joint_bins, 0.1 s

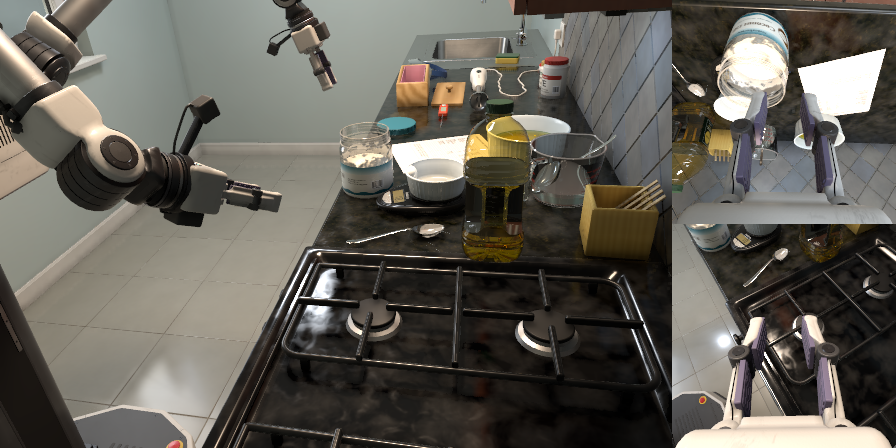R joints 132 1 97 94 -48 41, 673 -92 264, 44 74 -51, 86 -50 0, 34. L joints 146 42 84 -36 -40 -7, 614 542 256, 34 0 -94, 0 100 0, 32. Torso joints 782. Camera 945 -688 567, -24 84 -48, 97 22 -9

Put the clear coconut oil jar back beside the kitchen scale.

done
